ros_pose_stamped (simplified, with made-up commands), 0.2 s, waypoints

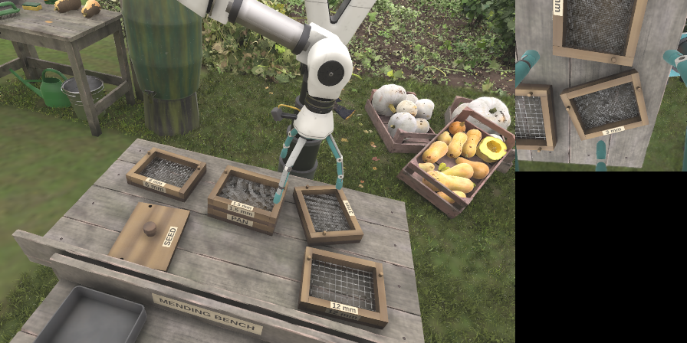R 460 -77 939, 0 0 -100, -81 58 0, 175, tips 0 -96 200, 84 48 200, -83 48 200. Camera 1041 -203 1460, -75 3 -66, -5 99 10
pose: {position: {x: 0.4602, y: -0.0774, z: 0.9388}, orientation: {x: 0.456, y: -0.890, z: 0.001, w: 0.002}}
gripper: {position: 0.1749}
thumb: {thumb_x: 0.0000, thumb_y: -0.0958, thumb_z: 0.1997}
index: {index_x: 0.0835, index_y: 0.0483, index_z: 0.1995}
middle: {middle_x: -0.0834, middle_y: 0.0482, middle_z: 0.1996}

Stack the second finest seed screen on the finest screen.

pose: {position: {x: 0.4652, y: -0.0294, z: 0.9308}, orientation: {x: 0.628, y: -0.779, z: 0.000, w: 0.002}}
thumb: {thumb_x: 0.0000, thumb_y: -0.0950, thumb_z: 0.2005}
index: {index_x: 0.0834, index_y: 0.0483, index_z: 0.1996}
middle: {middle_x: -0.0831, middle_y: 0.0475, middle_z: 0.1997}
